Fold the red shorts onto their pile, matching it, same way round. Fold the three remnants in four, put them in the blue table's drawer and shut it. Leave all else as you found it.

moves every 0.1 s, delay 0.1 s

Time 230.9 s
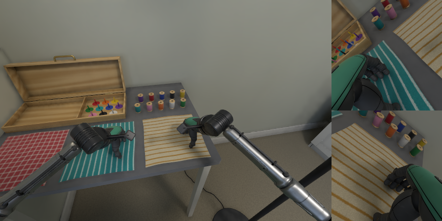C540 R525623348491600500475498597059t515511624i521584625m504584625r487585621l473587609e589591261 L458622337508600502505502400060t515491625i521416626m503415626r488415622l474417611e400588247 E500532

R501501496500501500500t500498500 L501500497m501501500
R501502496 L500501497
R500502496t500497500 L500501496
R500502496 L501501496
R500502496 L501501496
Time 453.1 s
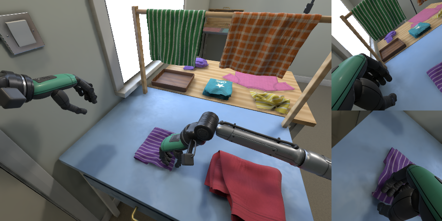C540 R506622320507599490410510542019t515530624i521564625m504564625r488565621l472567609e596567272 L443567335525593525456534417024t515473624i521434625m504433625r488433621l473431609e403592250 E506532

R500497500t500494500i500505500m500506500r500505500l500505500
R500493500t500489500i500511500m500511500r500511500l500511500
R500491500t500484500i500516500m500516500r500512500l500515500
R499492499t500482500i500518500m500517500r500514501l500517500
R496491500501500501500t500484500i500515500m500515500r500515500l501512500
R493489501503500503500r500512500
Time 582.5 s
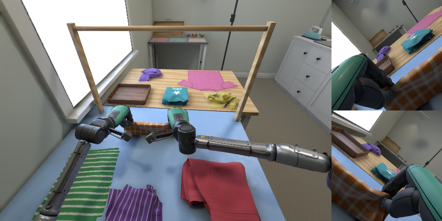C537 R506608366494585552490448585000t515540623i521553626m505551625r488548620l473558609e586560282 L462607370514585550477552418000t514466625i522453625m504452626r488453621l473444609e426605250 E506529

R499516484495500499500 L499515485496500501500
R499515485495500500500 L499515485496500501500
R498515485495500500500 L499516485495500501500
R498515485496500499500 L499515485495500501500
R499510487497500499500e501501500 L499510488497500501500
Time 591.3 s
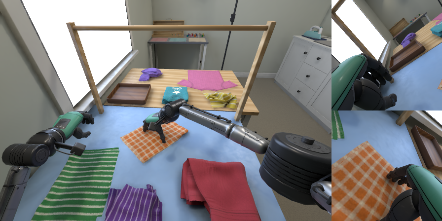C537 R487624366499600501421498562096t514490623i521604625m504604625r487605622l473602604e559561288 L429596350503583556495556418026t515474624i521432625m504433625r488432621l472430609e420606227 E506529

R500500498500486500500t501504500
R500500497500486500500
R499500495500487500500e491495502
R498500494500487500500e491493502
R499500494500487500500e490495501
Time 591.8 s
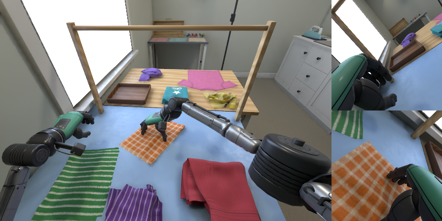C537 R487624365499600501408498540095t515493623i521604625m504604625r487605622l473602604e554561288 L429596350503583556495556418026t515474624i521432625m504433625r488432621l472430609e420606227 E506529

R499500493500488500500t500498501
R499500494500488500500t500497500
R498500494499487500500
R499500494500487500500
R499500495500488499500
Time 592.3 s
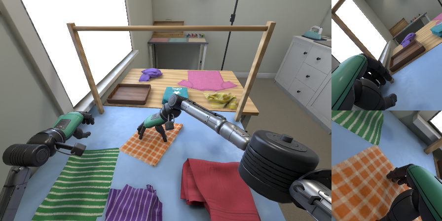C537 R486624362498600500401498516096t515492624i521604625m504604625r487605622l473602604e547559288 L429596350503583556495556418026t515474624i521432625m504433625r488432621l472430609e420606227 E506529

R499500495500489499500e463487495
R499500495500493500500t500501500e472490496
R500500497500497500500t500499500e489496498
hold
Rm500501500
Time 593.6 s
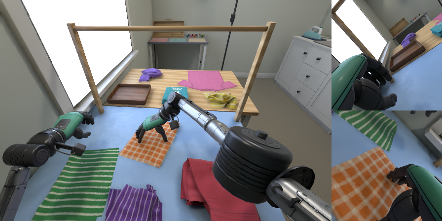C537 R485624359498600501400498500096t515489623i521604625m504605626r487605622l473602604e535555287 L429596350503583556495556418026t515474624i521432625m504433625r488432621l472430609e420606227 E506529

R500501494500494499500m501500500e504503501
R500501495500495500500e508505502
R500501496e505503502
R500501497499499499500m501499500e501501500
hold
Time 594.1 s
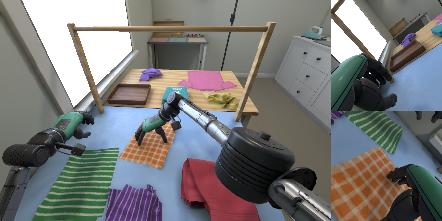C537 R485625357498600501400498493096t515489623i521604625m504605625r487605622l473602604e536556287 L429596350503583556495556418026t515474624i521432625m504433625r488432621l472430609e420606227 E506529

Rm501498500
Rt500501501
hold
R500500497500499500500e517506503
R501501491500498499500e537512505
R502502485500497499500e540512503
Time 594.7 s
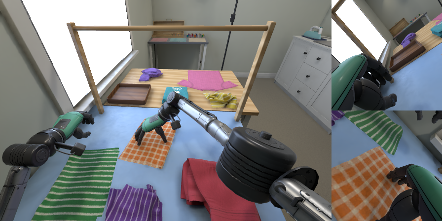C537 R485624357499600500400499492096t515490623i521604625m505604625r487605622l473602604e539556287 L429596350503583556495556418026t515474624i521432625m504433625r488432621l472430609e420606227 E506529

R502502483499497500500e530508501
R501502485499496500500m500499500e518504500
R499502487499495499500t501500500
R498502489499495499500m500499501
R498502489500494500500
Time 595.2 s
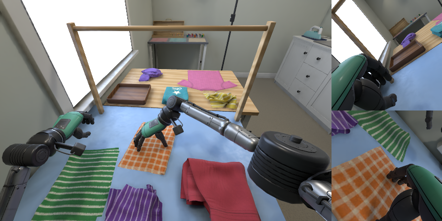C537 R485624350499600500401499485096t514490623i521604625m504604625r487605622l473602604e554560288 L429596350503583556495556418026t515474624i521432625m504433625r488432621l472430609e420606227 E506529

R499502489500494500500m501500501
R499503489499494499500
R498502491499493499500
R497502493500493499500
R497502495500493499500
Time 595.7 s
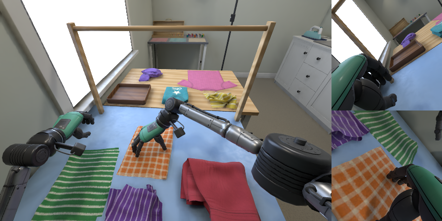C537 R484624344498600500403498475096t515489623i521604625m503605625r487605622l473602604e555561288 L429596350503583556495556418026t515474624i521432625m504433625r488432621l472430609e420606227 E506529

R497502495500493499500
hold
R499502498500498499500
Rt500502500
Rm502499501
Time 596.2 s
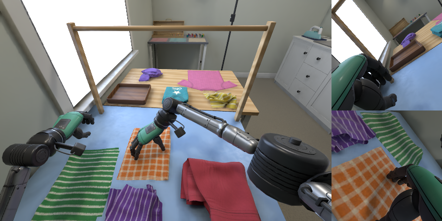C537 R484624343498600500406498467096t515489623i521604625m504605625r487605622l473602604e553561288 L429596350503583556495556418026t515474624i521432625m504433625r488432621l472430609e420606227 E506529

Rt500506502i500497501m501497501r500499500l500498501
R500498500t500510502i500490501m501492501r500494500l500494503
R500492500499500499500t500515501i500486500m500488500r500489500l500490505
R500486500500501500500t500512500m500489500r500489500l500489504
R500484500500502500500t500508499i500491499m500489499r500489500l500489502
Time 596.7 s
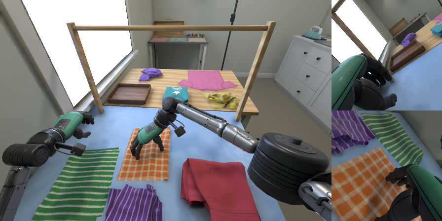C537 R484623342499600500406499466088t515496625i521597626m504600626r487602622l473597606e553561288 L429596350503583556495556418026t515474624i521432625m504433625r488432621l472430609e420606227 E506529

R501484500t500508499i500489500m500488500r500489500l500489501
R501484500500502500500t500513500i500487501m500488500r500489500l500489500
R506484499500507502500t500512500i500493500m500488500r500489500l500495500e523495501 L503500500
R514484498500513504500t500504500i500495500m500495500r500490500l500496500e540498497 L506500501501501500500
R519483496499517506500t500502500i500497500m500495500r500495500e546500493 L509499501
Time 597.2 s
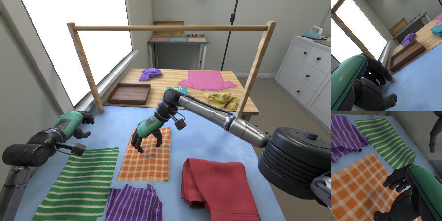C537 R485614342498600500404498473048t515515624i521578626m504580625r487582622l473578609e561558289 L429596350503583556495556418026t515474624i521432625m504433625r488432621l472430609e420606227 E506529

R519483496499518506500t500499500i500499500m500499500r500496500 L510499501501501500500
R518483496500517505500t500507499i500497499m500497499 L509500501502501500500
R518484496500517505500t500503500i500499500m500498500 L508501501501501499500
R518483496499517506500t500504500i500497500 L508500501501502499500
R518483496499517506500t500499500i500500501 L509499501
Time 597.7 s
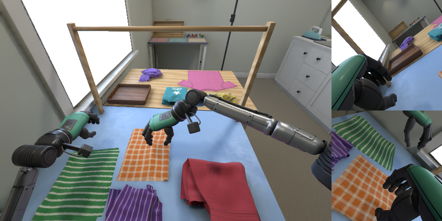C537 R494605341488599502401488505039t515520624i521574625m504575625r487575622l473577609e584557284 L434597351505581558493558419026t515474624i521432625m504433625r488432621l472430609e422607228 E506529

R518483496500518505500 L509500501501501500500
R518483496500518505500i500501500 L509500501501501500500
R518483496500517505500e527489484 L508500501501501500500
R518484496499517505500e525488484 L508500501501501500500
R517489496500517505500 L511500501502502500500
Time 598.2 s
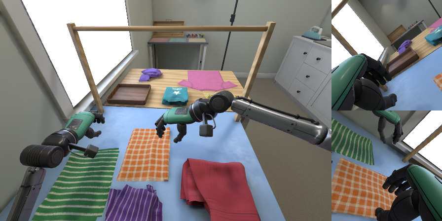C537 R504596339480598508410478537040t515519624i521574625m504574625r487575622l473577609e600554275 L438596352507580559491560420026t515474624i521432625m504433625r488432621l472430609e424607228 E506529

R515494497501517504500 L515500501502502500500
R514497497502517503500 L517500500502502500500
R514498497502517503500 L517500500
R513499497502517503500 L517500501501502499500
R513498498502517503500 L517500501502502499500
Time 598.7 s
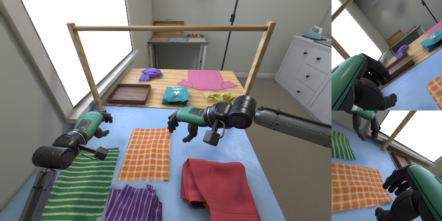C537 R512592337476596517428471563040t515519624i521574625m504574625r487575622l473577609e611552266 L446596352509578562489562423026t515474624i521432625m504433625r488432621l472430609e427608228 E506529

R514498498502517503500 L516500501502502500500
R514497498502518503500 L517500501501502500500e498500502
R514498497502518502500 L517500501501502500500e497499502
R513498497503517502500 L517500501502502500500e503501501
R513497498503517503500 L517500501502502499500e507502501
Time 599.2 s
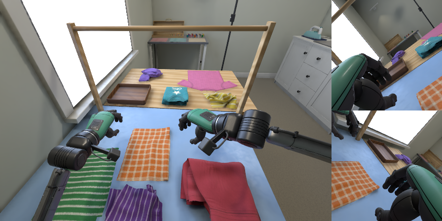C537 R520591336479594528453465581040t515519624i521574625m504574625r487575622l473577609e615556259 L456596353511577563486564425026t515474624i521432625m504433625r488432621l472430609e429609229 E506529

R513498498502517503500 L517500500502502499500e503501502
R513498498502517503500 L517499501e497499503
R513498497502517503500 L516500501502502500500e498499503
R513497497503517502500 L516500501e504501502
R513498497503517502500 L516501500501502500500e503501503
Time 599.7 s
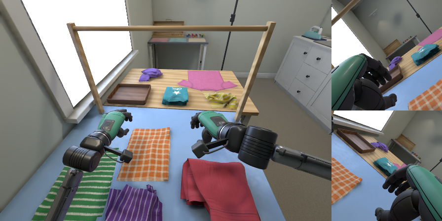C537 R527590336484591538483459590040t515519624i521574625m504574625r487575622l473577609e615560255 L465596354514574566484567428026t515474624i521432625m504433625r488432621l472430609e430609230 E506529

R509499499502511502500 L512500500e499500503
R503499500500504501500
hold
hold
hold
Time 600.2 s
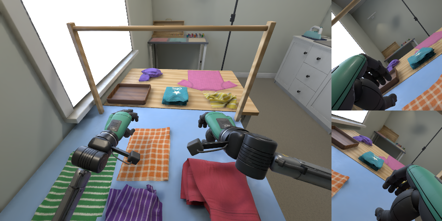C537 R531589335489590543500457590040t515519624i521574625m504574625r487575622l473577609e615562255 L470596354515573566483568429026t515474624i521432625m504433625r488432621l472430609e431609231 E506529

L500499500
hold
R500501500 L500499500
hold
L500499500
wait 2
B498499501
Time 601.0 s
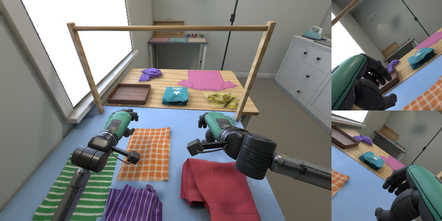C537 R531589335489590543499457590040t515519624i521574625m504574625r487575622l473577609e615562255 L470596354515573566483568429026t515474624i521432625m504433625r488432621l472430609e431609231 E506529

B488497503
B474494506
L500497495501500500500 B460490509
L500495493 B450487512
B445486513
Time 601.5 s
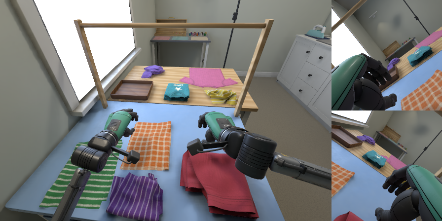C537 R531589335489590543499457590040t515519624i521574625m504574625r487575622l473577609e615562257 L470596353516573566483568428026t515474624i521432625m504433625r488432621l472430609e431609234 E506529

B446486513
B451488512
B461490510
B474493506
B488497503
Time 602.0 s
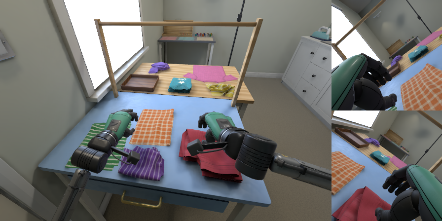C537 R531589335489589543499456590040t515519624i521574625m504574625r487575622l473577609e614563258 L470596354515573567483569429026t515474624i521432625m504433625r488432621l472430609e430609234 E506529

B493497502
B486493503
B474487505
B463482508
B455478509
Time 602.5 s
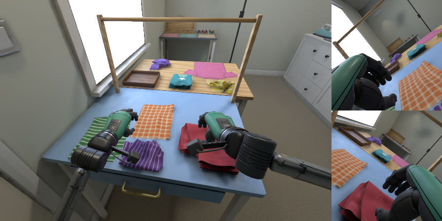C538 R531590334489590542499458591040t515519624i521574625m504574625r487575622l473577609e615562253 L470597353516574566483568428026t515474624i521432625m504433625r488432621l472430609e431609229 E506529

B451475510
B451475511
B454477511
B459480509
B466483507
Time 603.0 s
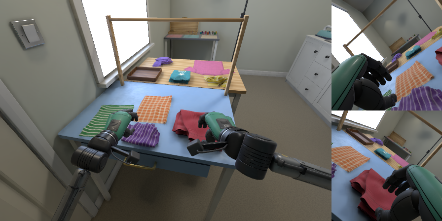C537 R531589335489590543499457590040t515519624i521574625m504574625r487575622l473577609e614562256 L470596354515573566483568429026t515474624i521432625m504433625r488432621l472430609e430609232 E506529

B476488505
B488494503
hold
hold
hold
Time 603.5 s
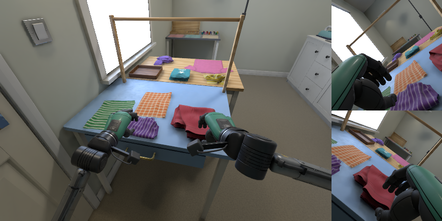C537 R531589335489590543499457590040t515519624i521574625m504574625r487575622l473577609e615562255 L470596354515573566483568429026t515474624i521432625m504433625r488432621l472430609e431609231 E506529

hold
hold
hold
hold
hold
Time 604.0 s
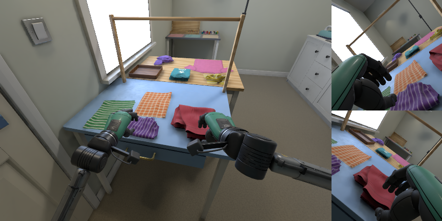C537 R531589335489590543499457590040t515519624i521574625m504574625r487575622l473577609e615562256 L470596354515573566483568429026t515474624i521432625m504433625r488432621l472430609e431609231 E506529

E507506
E523519
E536529
E534528
hold
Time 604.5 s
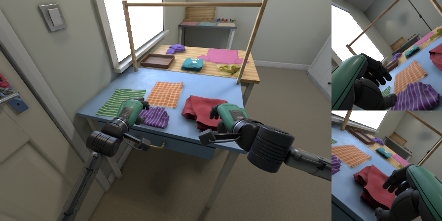C542 R541587332493590544508457590040t515519624i521574625m504574625r487575622l473577609e617561245 L482594357522573565477568431026t515474624i521432625m504433625r488432621l472430609e431607239 E511533

hold
hold
hold
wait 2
L500502499
L497512492502500499500
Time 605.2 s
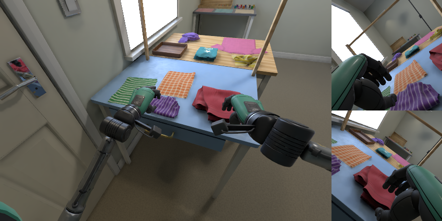C544 R547587331495590544512457589040t515519624i521574625m504574625r487575622l473577609e618560240 L489594358525573563473568432026t515474624i521432625m504433625r488432621l472430609e432606243 E514536

L495523485504500498500
L493529482505500498500
L493530482506500498500
L494530483506500498500
L494530483505500498500
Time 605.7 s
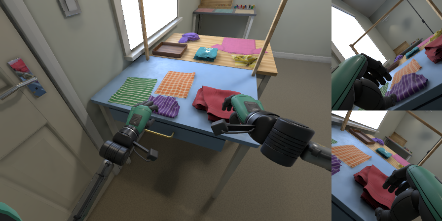C544 R547587331495590544512457589040t515519624i521574625m504574625r487575622l473577609e618560240 L486607350527567569476575438026t515474624i521432625m504433625r488432621l472430609e430606229 E514536

L493530483505500498500
L494530484505500498500
L497530490504500499500
L500530498503500499500
L502530502503500498500
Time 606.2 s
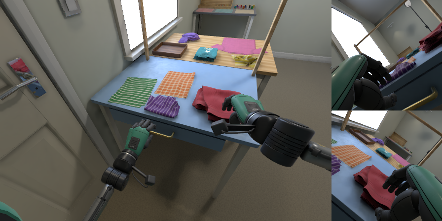C544 R547587331495590544512457589040t515519624i521574625m504574625r487575622l473577609e618560240 L483623343529559575478581445026t515474624i521432625m504433625r488432621l472430609e431603218 E514536

L502530503503500498500
L501530502503500499500
L501527502503500499500
L501517501
hold
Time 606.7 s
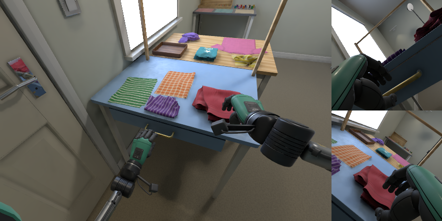C544 R547587331495590544512457589040t515519624i521574625m504574625r487575622l473577609e618560240 L484638344531554578481584450026t515474624i521432625m504433625r488432621l472430609e435605221 E514536

hold
hold
L502501507
L505502514
L507501517
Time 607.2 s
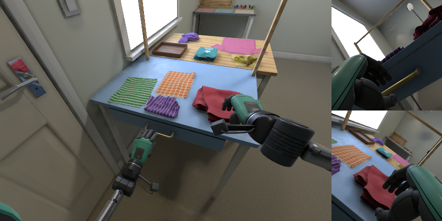C544 R547587331495590544512457589040t515519624i521574625m504574625r487575622l473577609e618560240 L485639347531554578480584450026t515474624i521432625m504433625r488432621l472430609e436606223 E514536

L507501516
L505503512
L503504509
L503504507
L503505507
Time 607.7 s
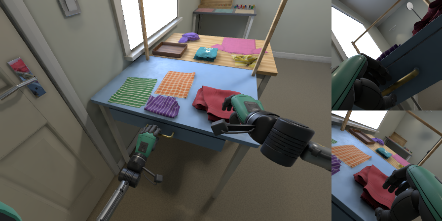C544 R547587331495590544512457589040t515519624i521574625m504574625r487575622l473577609e618560240 L488641354531554578480584450026t515474624i521432625m504433625r488432621l472430609e439607231 E514536

L503505507
L503504507
hold
hold
hold
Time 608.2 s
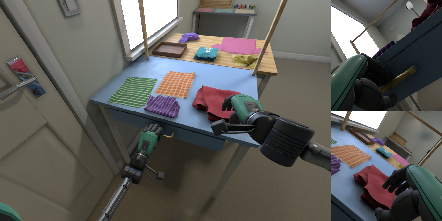C544 R547587331495590544512457589040t515519624i521574625m504574625r487575622l473577609e618560240 L489643356531554578480584450026t515474624i521432625m504433625r488432621l472430609e441608235 E514536

hold
L500501500
hold
hold
L499500499
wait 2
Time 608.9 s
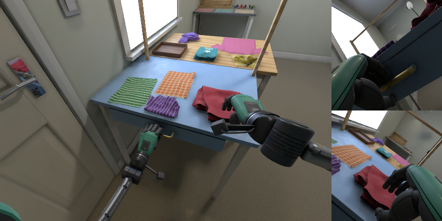C544 R547587331495590544512457589040t515519624i521574625m504574625r487575622l473577609e618560240 L489643356531554578480584450026t515474624i521432625m504433625r488432621l472430609e441608235 E514536

Lt500498500i500502500m500502500r500502500l500503500
Lt500496500i500504500m500504500r500505500l500505500
Lm500504500l500505500
Lt500496500i500504500m500505500r500505500l500506500
Lt500497500i500504500m500505500r500505500l500506500
Lt500497500i500504500m500505500r500505500l500506500
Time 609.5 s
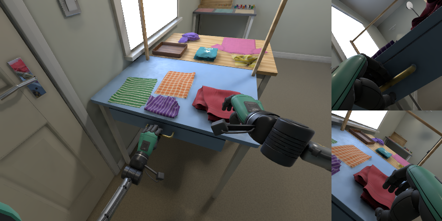C544 R547587331495590544512457589040t515519624i521574625m504574625r487575622l473577609e618560240 L489643356531554578480584450018t515470624i521436625m504437625r488437621l472435609e441608234 E514536

Lt500497500i500504500m500505500r500505500l500506500
Lt500496500i500504500m500505500r500505500l500506500
Lt500496500i500504500m500505500r499500500
L500500500t500496500i500505500m500505500r500499500l501500500
L500501500t500496500i500505500m500505500
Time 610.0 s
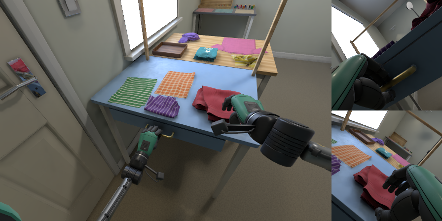C544 R547587331495590544512457589040t515519624i521574625m504574625r487575622l473577609e618560240 L489643356531554578480584450007t515465624i521442625m504444625r488442622l472443610e440608235 E514536

Lt500496500i500505500m500500499l501499499
Lt500496500i500500499m500499499
Lt499500500i500502499m500502499r500501500l500501500
Lt501486495i499510496m501507498r500503499l500501500
Lt503472486i498519492m501512495r500505498
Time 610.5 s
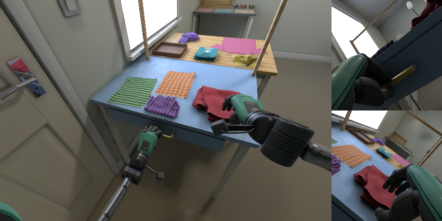C544 R547587331495590544512457589040t515519624i521574625m504574625r487575622l473577609e618560240 L489643356531554578480584450001t515461625i521444626m504446625r488441622l472442609e441608235 E514536

Lt506463478i498523489m501513494r500506498l501503499
Lm501511494l501504499
Lt506467480i502522489m501509495
Lt505468481r501504498
Ll500505499
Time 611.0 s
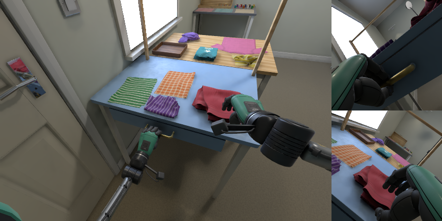C544 R547587331495590544512457589040t515519624i521574625m504574625r487575622l473577609e618560239 L489644357530554578480584450000t516456622i521447625m505451624r487445621l473441610e441608235 E514536

L500497497
L498497494
L497497491
L496497488l500506498
L495497486
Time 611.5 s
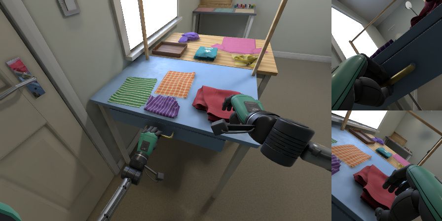C544 R547587330495590544512457589040t515519624i521574625m504574625r487575622l473577609e617560239 L489644355530554578479584450000t516456622i521447625m503451624r488445621l473441610e440608234 E514536

L495497485
L495497486
L496497486
L495497486
L494497481
